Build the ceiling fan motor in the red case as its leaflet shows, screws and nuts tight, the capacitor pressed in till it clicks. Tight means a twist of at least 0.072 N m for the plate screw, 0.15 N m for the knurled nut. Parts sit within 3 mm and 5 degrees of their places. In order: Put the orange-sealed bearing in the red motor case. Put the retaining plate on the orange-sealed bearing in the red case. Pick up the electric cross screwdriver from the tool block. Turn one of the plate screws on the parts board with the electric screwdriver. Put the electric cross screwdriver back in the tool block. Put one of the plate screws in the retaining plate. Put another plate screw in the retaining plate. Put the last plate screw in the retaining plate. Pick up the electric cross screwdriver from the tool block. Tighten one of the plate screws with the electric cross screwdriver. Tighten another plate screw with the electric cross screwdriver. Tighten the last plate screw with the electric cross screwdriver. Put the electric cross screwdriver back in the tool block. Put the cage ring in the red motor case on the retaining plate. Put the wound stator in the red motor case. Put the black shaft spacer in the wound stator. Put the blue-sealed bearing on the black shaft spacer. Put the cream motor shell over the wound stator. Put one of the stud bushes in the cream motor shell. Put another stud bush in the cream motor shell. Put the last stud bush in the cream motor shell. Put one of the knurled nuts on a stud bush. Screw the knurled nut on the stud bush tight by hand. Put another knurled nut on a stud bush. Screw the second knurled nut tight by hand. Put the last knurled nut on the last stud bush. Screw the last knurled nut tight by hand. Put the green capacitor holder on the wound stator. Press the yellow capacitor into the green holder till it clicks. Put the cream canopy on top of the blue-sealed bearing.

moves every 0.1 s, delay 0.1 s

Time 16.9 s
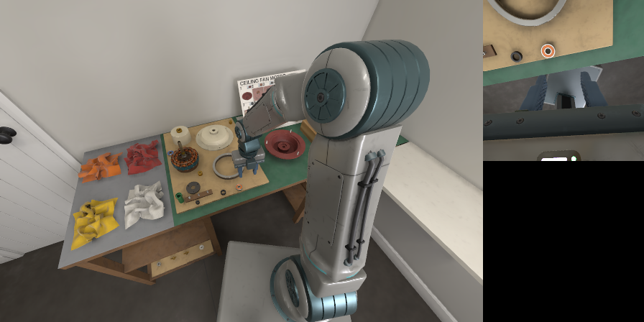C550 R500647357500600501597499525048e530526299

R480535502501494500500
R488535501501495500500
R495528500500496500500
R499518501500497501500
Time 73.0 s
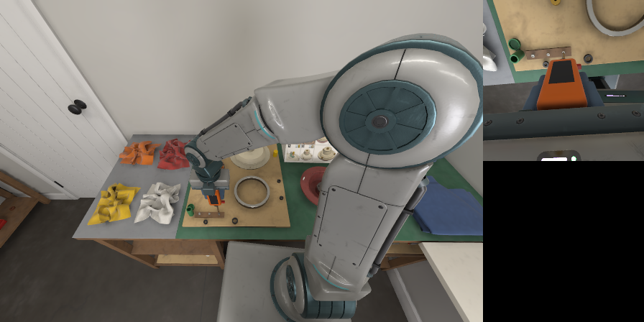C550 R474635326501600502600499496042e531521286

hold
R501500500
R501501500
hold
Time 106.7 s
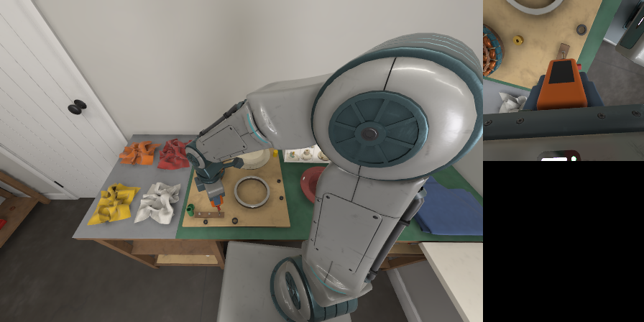C550 R475635326502600500537500407042e528521283

R500497500
hold
R500498500
hold
hold
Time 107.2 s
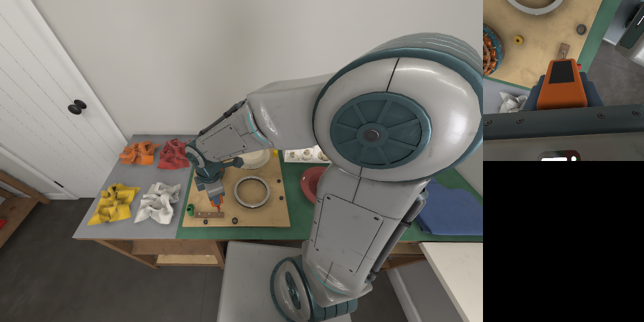C550 R475635326502600500537500407042e528520283

R501499499
hold
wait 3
R499500500
hold
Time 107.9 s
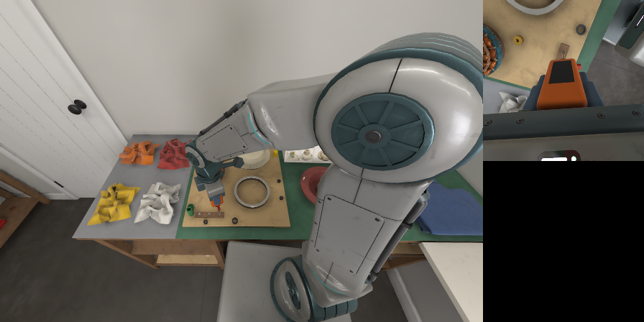C550 R476635325502600500537500407042e528520282

R500501500
hold
R500501500
hold
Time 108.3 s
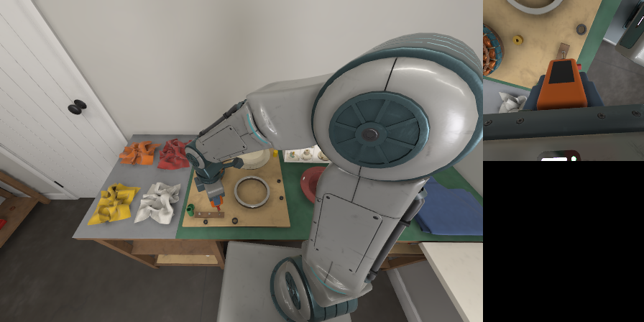C550 R475635325502600500537500407042e528521283

R500501500
hold
R501500500
hold
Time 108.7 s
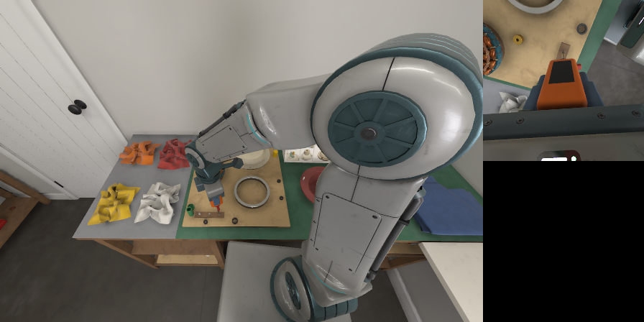C550 R475636326501600501537500407042e527521283

hold
hold
hold
hold
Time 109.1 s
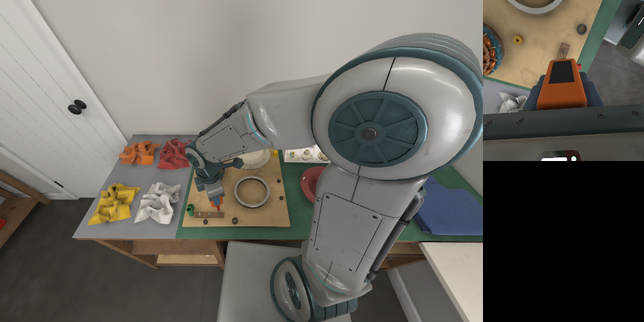C550 R475635326502600501537500407042e528521283

hold
hold
R500499500
hold
R500498500
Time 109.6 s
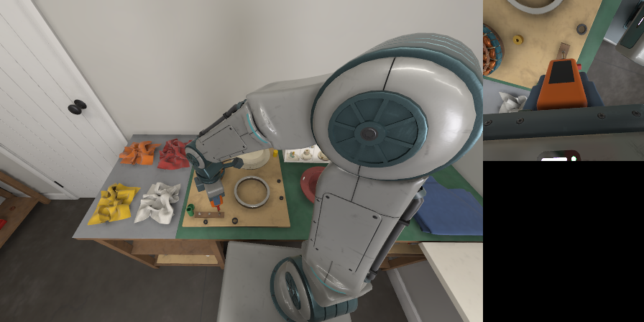C550 R475635326502600500537500407042e528521283

hold
R500498500
hold
hold
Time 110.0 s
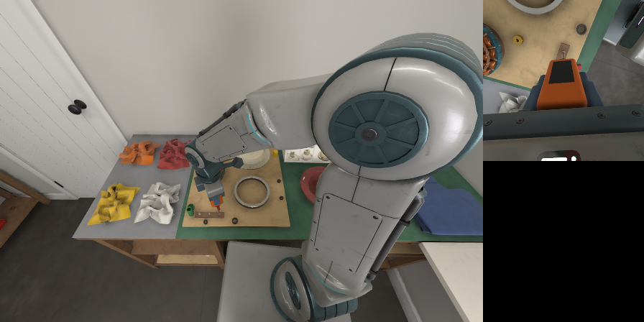C550 R475635326502600500537500407042e528521283

hold
hold
hold
hold
